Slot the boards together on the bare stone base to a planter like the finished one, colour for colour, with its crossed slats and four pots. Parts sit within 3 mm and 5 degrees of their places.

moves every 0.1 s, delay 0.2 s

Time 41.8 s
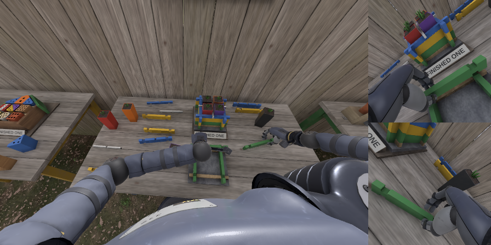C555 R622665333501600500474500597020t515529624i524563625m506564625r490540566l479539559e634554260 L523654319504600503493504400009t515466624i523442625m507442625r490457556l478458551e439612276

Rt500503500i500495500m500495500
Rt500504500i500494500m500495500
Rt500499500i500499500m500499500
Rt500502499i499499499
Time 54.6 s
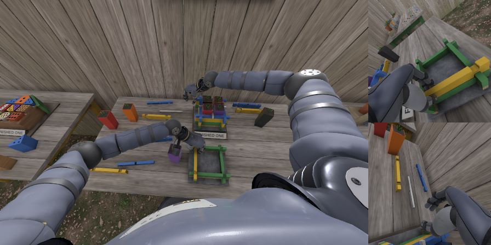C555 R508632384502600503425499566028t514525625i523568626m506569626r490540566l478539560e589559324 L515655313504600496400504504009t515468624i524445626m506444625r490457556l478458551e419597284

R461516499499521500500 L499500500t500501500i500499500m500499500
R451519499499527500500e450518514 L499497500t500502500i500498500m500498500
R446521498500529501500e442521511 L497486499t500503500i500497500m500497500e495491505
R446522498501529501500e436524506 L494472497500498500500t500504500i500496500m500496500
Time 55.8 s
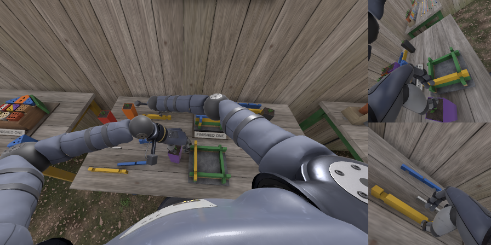C555 R461659381501600500507500600028t514525625i523568626m506569626r490540566l478539560e528581323 L491627301504600498404503474028t515475624i524431626m507432625r490459562l478461556e393583276

L443514481499480501500r500500502l500500502
L443515484499480501500r500500502
L443515488500480501500l500500502
L442515490500480501500
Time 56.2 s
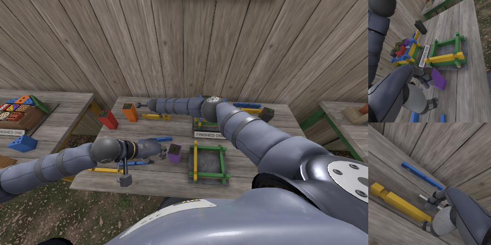C555 R461661382501600500507500600028t514525625i523568626m506569626r490540566l478539560e526583321 L466632292504600499416502445028t515475624i524431626m507432625r490459565l478461558e373581250

L442515492500480501500
L441515494500479501500
L441515497500479501500
L441515499500480501500
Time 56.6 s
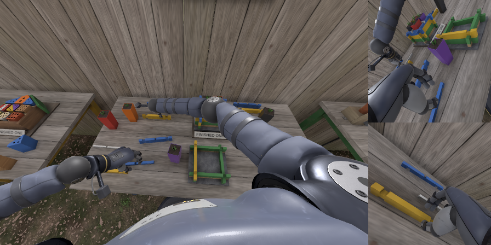C555 R461661382501600500507500600028t514525625i523568626m506569626r490540566l478539560e526583321 L441638288503600500437502422028t515475624i524431626m507432625r490459566l478461560e364571223

L440515502500480502500
L440515504499480502500
L440515506499480501500
L442516508500480501500
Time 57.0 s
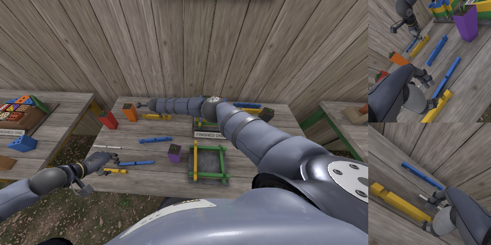C555 R461661382501600500507500600028t514525625i523568626m506569626r490540566l478539560e526583321 L411646288501600500468500405028t515475624i524431626m507432625r490459566l478461560e363559207

L452520507500484501500
L466524506500489501500
L482526504500494501500
L494524502
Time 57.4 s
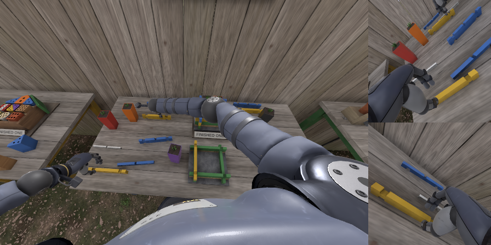C555 R461661382501600500507500600028t514525625i523568626m506569626r490540566l478539560e526583321 L391653291500600500490500401028t515475624i524431626m507432625r490459566l478461560e363558206

L500515500500499500500
hold
hold
L500499500
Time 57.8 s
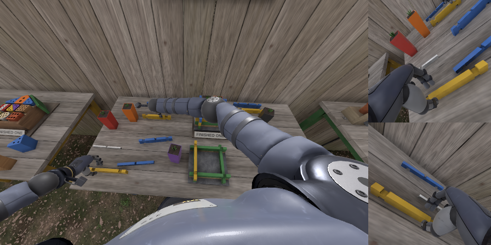C555 R461661382501600500507500600028t514525625i523568626m506569626r490540566l478539560e526583321 L388661291500600500494500400028t515475624i524431626m507432625r490459566l478461560e363563209

R500502500t501505500i501495500m500495500 L500501500t500496500i500506499m500504500
R500508499t501506500m500494500 L500507500t500495500
R500514498500500501500t500506500i500494500m500494500 L501514500t500495500i500506500m500504500
R500514499t500505500i500494500m500494500 L501515500t500495500i499504500m500505500
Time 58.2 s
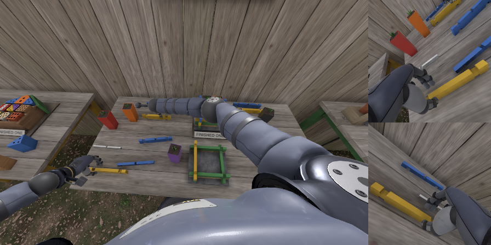C555 R461662382501600500507500600023t515527625i524565626m506566626r490540566l478539560e526583321 L388662291500600500494500400024t515473624i524435625m507434625r490459566l478461560e363564209

R500511500t500505500i500494500m500494500e496511493 L501511499t500496500i499504500e500505505
R500506500t500505500i500494500m500494500 L500505500t500496500i500505500m500505500
Rt500503499i499497499m500498499 Lt500495500i500505500m500505500
Rt501510497i499495498m500496498r500500498l501500499 L501501499t500500499i500499500m500505500
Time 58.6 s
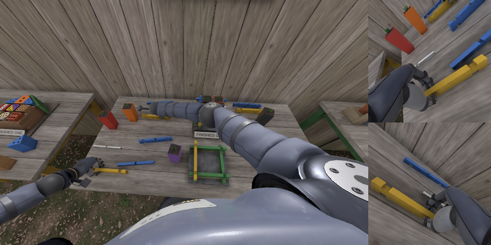C555 R461668381500600500507500600012t515533625i524559626m506559626r490540566l478539560e524587318 L388667291500600500494500400013t515467625i523440625m507439625r490459566l478461560e363567211

R500501500t502517494i498493497m499494496r500500497l501500497 Lt500495498i499502499m500501499
Rt502518493i498492497m499492496 Lt501489497i499506498m499503498r500500498l501499498
Rt502519494i498491497m499491496r500500497l501500497 Lt502482495i499509498m499506497r500500497
Rt502518494i499490497r500500497 Lt502482494i499509497m499508496l501500497
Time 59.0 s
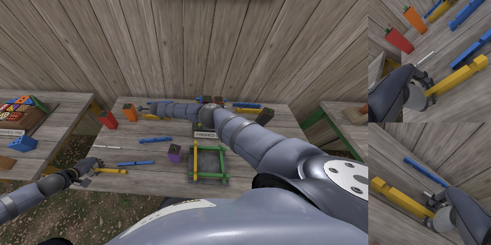C555 R461668381500600500507500600009t515534624i524558626m506558625r490540564l479539558e524588318 L388668291500600500494500400011t515467624i523441625m507441625r490459566l478461560e363567211

R501498500r500500497l501501498 L500498500t502482494r500500497l501500497
R502486499500499500500r500500497l500500498 L502488501i498510496r500500497
R505472497500497500500 L505477502r500500497l500500498
R515468490500493500500r500501497l500500498 L515477503r500500497l500500498
